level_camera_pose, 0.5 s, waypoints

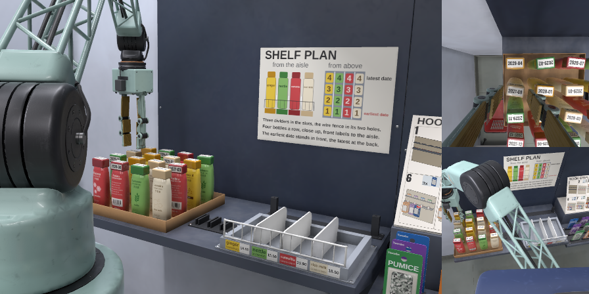R -292 252 1466, 0 100 0, 77 0 -64, 62. Base. Camera 453, 0 18 98, 100 -2 0
R427563617500600500577500436062 B500500500

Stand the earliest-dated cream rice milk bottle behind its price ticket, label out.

R427571617500600500577500436059
